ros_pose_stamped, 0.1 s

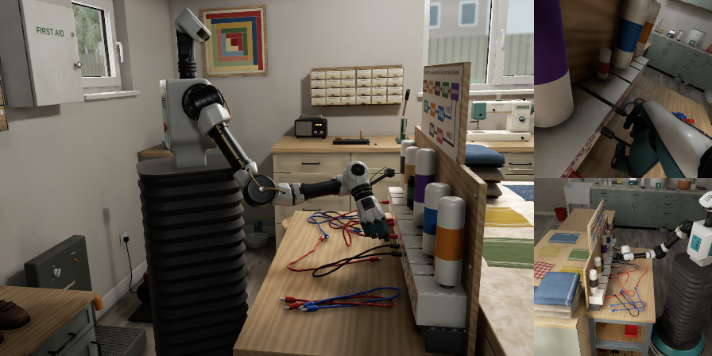R 466 -532 101, 31 -13 -94, -38 -92 0, 13, tips 17 27 107, 17 67 108, 6 44 74, -10 40 66, -21 39 59. Base. Camera -276 -1624 593, 31 92 -22, 94 -33 -4
pose: {position: {x: 0.4659, y: -0.5320, z: 0.1009}, orientation: {x: 0.967, y: -0.192, z: 0.164, w: 0.033}}
gripper: {position: 0.0131}
thumb: {thumb_x: 0.0172, thumb_y: 0.0271, thumb_z: 0.1065}
index: {index_x: 0.0173, index_y: 0.0669, index_z: 0.1076}
middle: {middle_x: 0.0065, middle_y: 0.0436, middle_z: 0.0740}
ring: {ring_x: -0.0096, ring_y: 0.0398, ring_z: 0.0661}
little: {little_x: -0.0213, little_y: 0.0394, little_z: 0.0594}
base: {forward: 0.0000, left: 0.0000, turn_left: 0.000}

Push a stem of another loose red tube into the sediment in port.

pose: {position: {x: 0.4600, y: -0.5152, z: 0.1029}, orientation: {x: 0.986, y: -0.083, z: 0.145, w: 0.009}}
gripper: {position: 0.0128}
thumb: {thumb_x: 0.0172, thumb_y: 0.0271, thumb_z: 0.1064}
index: {index_x: 0.0175, index_y: 0.0669, index_z: 0.1073}
middle: {middle_x: 0.0065, middle_y: 0.0436, middle_z: 0.0742}
ring: {ring_x: -0.0096, ring_y: 0.0398, ring_z: 0.0662}
little: {little_x: -0.0208, little_y: 0.0394, little_z: 0.0590}
base: {forward: 0.0001, left: -0.0001, turn_left: 0.000}
